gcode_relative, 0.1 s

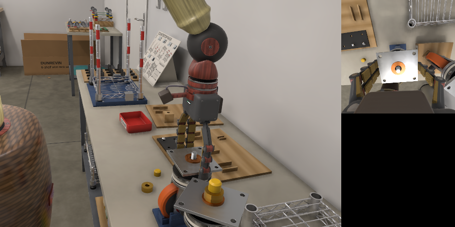R 539 -74 165, 0 0 -100, 10 -99 0, 110. Base. Camera 337 -684 542, 20 90 -38, 98 -19 7

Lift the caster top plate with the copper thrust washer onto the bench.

G91 G1 X0.2 Y-0.5 Z12.9 A0.0 B0.0 C0.0 S101.5
